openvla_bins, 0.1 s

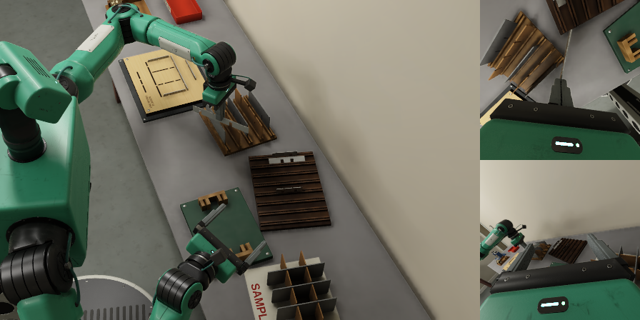R 1 149 1352, 59 -53 61, 74 66 -14, 110. L -57 -130 1785, -1 66 75, -49 65 -58, 1. Base. Camera 1399, 1 -67 -75

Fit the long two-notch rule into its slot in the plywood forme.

128 128 128 128 128 128 255 115 115 139 129 133 134 0 128 128 128
